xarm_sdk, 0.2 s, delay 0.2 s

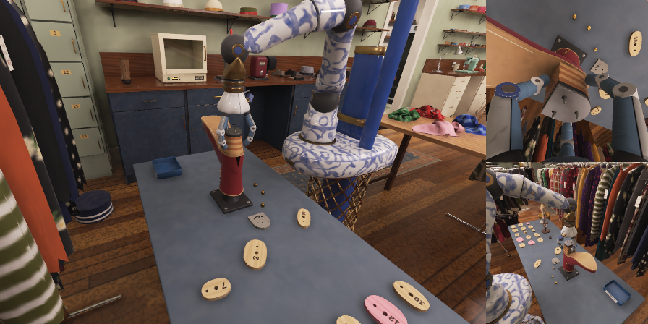R 510 85 986, 0 0 -100, 0 100 0, 63, tips 0 -38 146, 35 20 146, -35 20 147. Base. Camera 803 688 1257, -43 -78 -46, -88 47 4
arm.set_servo_cartesian([509.6, 84.7, 986.2, 180.0, 0.2, -179.9])
arm.set_gripper_position(378)
arm.move_thumb(0.0, -38.5, 146.3)
arm.move_index(34.6, 20.4, 146.5)
arm.move_middle(-34.8, 20.0, 146.8)
base.move(0.0, 0.0, 0.0)

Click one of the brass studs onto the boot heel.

arm.set_servo_cartesian([509.6, 84.8, 990.6, 180.0, 0.2, -179.9])
arm.set_gripper_position(411)
arm.move_thumb(0.0, -41.8, 146.3)
arm.move_index(37.3, 22.1, 146.5)
arm.move_middle(-37.3, 21.7, 146.8)
